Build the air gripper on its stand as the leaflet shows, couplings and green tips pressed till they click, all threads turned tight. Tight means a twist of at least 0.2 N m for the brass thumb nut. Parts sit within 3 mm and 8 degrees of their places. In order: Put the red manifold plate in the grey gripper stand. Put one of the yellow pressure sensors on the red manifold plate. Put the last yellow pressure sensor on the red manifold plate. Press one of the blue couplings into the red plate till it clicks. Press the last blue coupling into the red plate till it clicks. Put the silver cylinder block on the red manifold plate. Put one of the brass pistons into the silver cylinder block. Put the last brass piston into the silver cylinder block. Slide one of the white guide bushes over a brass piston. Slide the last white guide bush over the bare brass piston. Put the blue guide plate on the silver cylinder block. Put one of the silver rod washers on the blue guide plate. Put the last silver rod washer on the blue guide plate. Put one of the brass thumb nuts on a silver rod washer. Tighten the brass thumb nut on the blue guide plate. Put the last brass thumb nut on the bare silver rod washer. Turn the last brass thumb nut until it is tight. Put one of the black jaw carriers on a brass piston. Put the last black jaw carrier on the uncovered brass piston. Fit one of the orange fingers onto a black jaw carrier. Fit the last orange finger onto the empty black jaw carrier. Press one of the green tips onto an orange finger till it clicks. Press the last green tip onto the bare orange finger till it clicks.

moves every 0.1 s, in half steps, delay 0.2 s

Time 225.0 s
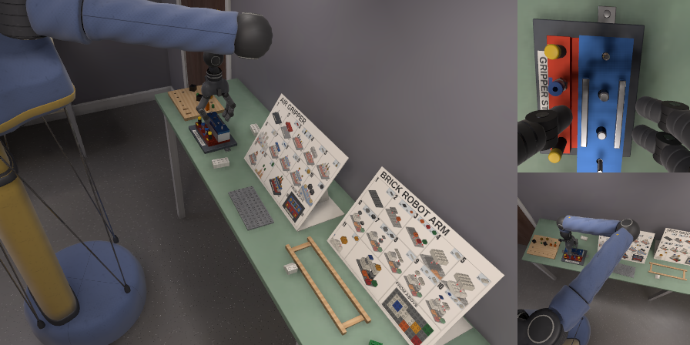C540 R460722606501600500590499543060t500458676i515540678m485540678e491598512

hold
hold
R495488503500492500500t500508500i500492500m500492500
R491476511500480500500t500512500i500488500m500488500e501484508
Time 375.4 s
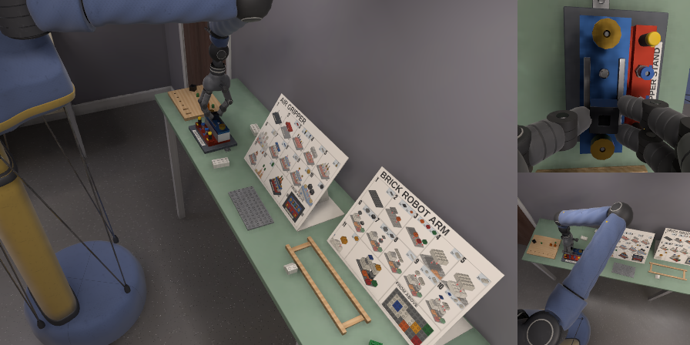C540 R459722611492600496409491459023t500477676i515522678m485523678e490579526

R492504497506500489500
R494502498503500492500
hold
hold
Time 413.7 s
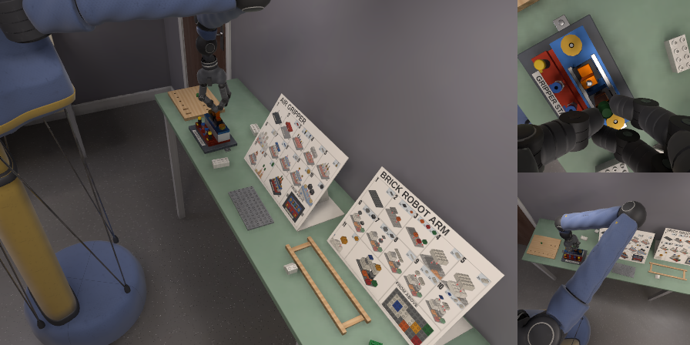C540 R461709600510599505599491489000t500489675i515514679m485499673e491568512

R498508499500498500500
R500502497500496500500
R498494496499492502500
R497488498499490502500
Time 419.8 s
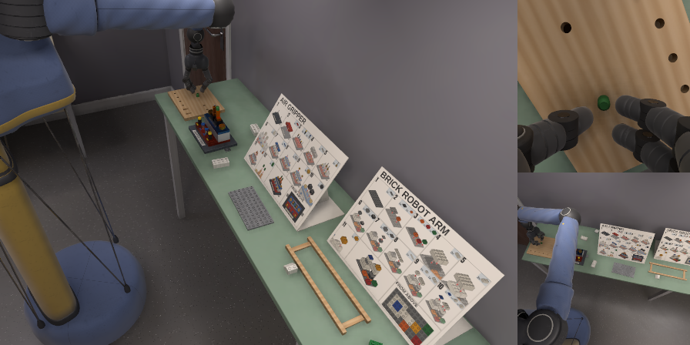C540 R432735684497600500400497507020t500478677i515520678m485520678e463609588

R496516499
R498504499500500500500
hold
hold
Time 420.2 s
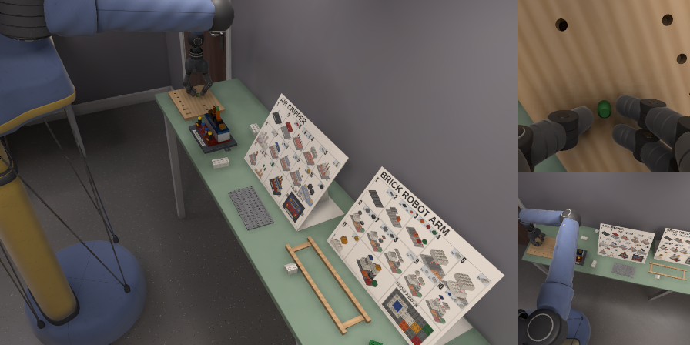C540 R432739683497600500400497507019t500478676i515520678m485520678e463611587

Rt500504500i500495500m500496500
hold
Rt500505500i500495500m500496500
Rt500504500i500494500m500495500
Rt500504500i500495500
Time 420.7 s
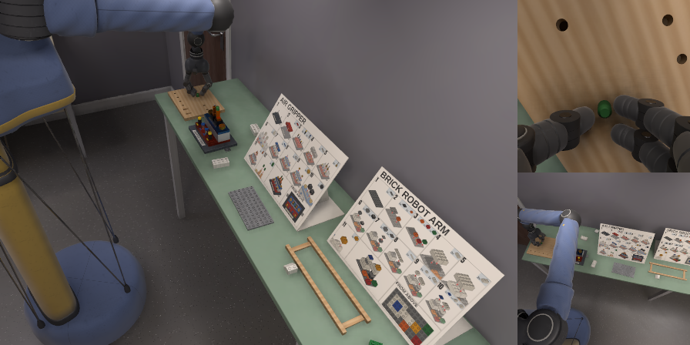C540 R432739683497600500400497507013t500481676i515517678m485517678e463611587

Rt500505500i500494500m500495500
Rt500499500i500500499m500495500
Rm500495500
R497498500t500501499i500497499m500498500
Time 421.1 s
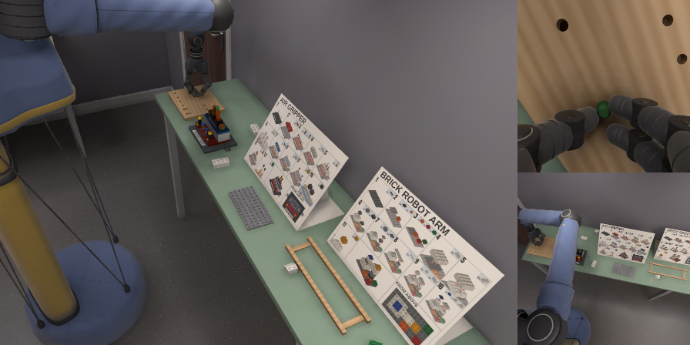C540 R432738683497600500400497507006t500484677i515514679m485512678e463611587

Rt500506499i500494499m500499499
Rt500510497i500491498m500497498
Rt500512496i500490496m500495497
R496494499t500510496i500489496
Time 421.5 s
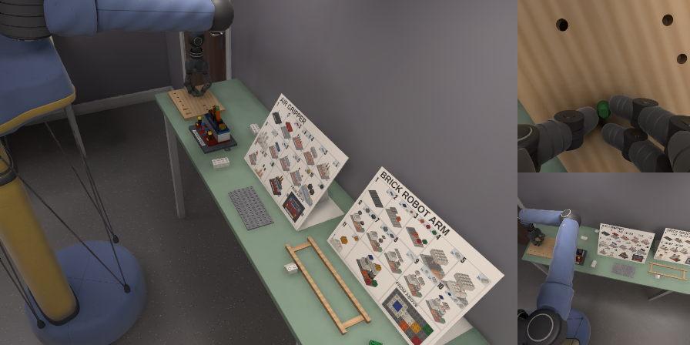C540 R432739683497600500400497507004t500485677i515514679m485509677e463611587

R497480498
R502464491t500508497i500487495
R512452466
R521446438499500502500
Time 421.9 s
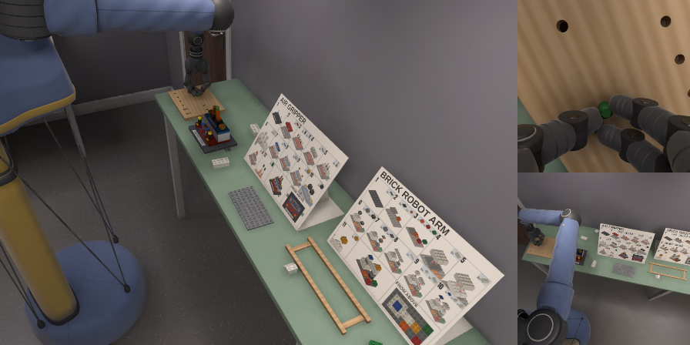C540 R433736683497600500400497507000t500487676i515514679m485504675e465609586

R530444414498500503500e552462424
R535442400496500505500e554452415
R536444396496500505500e550434417
R539448396496500505500e545438413
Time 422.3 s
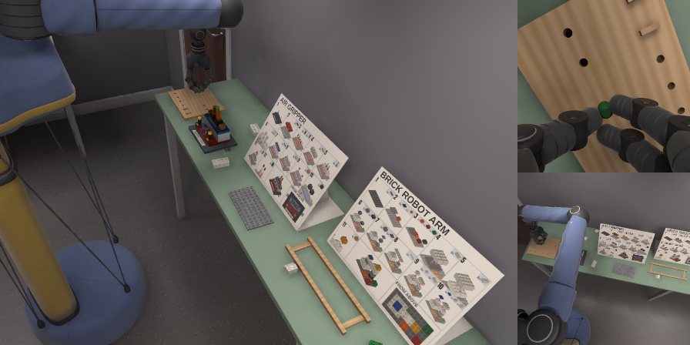C540 R438725668496600500400496507000t500487676i515514679m485504675e476600570

R538450393496500505500e543456404
R540452391496500505500
R539456388493500505500
R541456390493500505500
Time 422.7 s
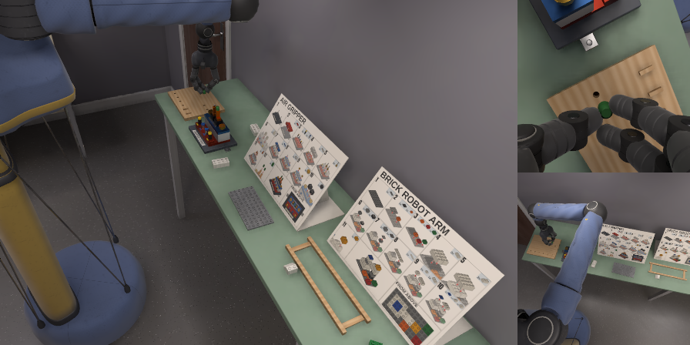C540 R447714645493600499400494507000t500487676i515514679m485504675e486589548

R538462393e523476393
R535468400496500505500
R527482420e508470428
R518498445496500502500e502466461
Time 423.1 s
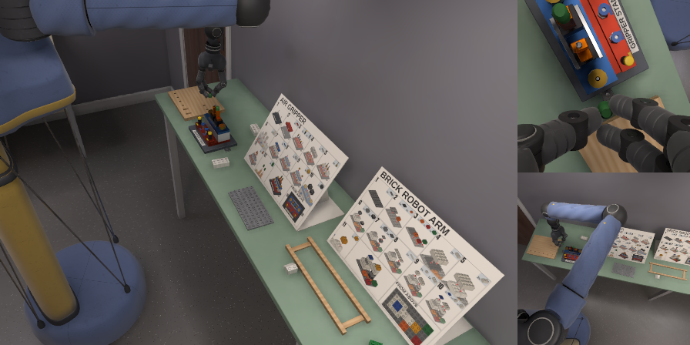C540 R455705621491600497401491508000t500487676i515514679m485504675e491583524

R507502475e501476486
hold
hold
hold
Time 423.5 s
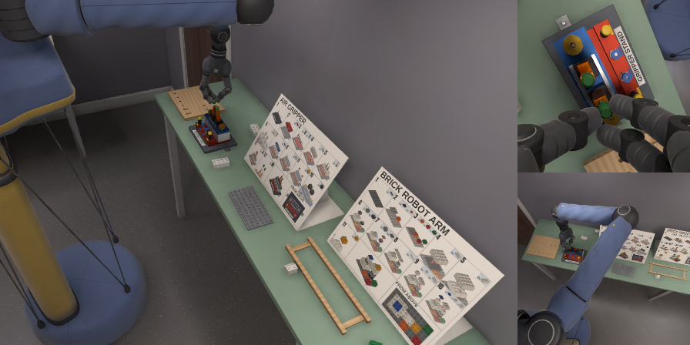C540 R459705611489599496401490508000t500487676i515514679m485504675e491578519

R497498498
hold
hold
R498498499
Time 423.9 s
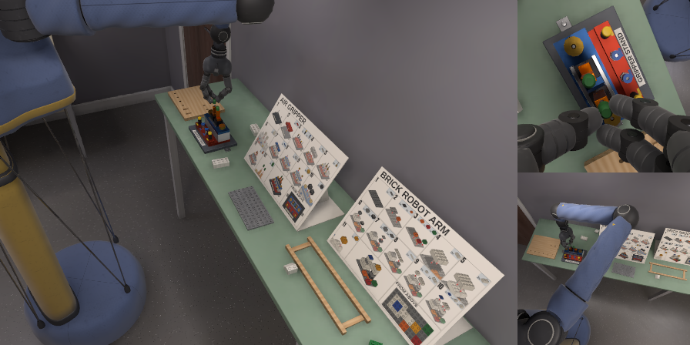C540 R459704611489599495401490508000t500487676i515514679m485504675e491578519

hold
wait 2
R496500499502500501500
R497502498
R498502499502500501500
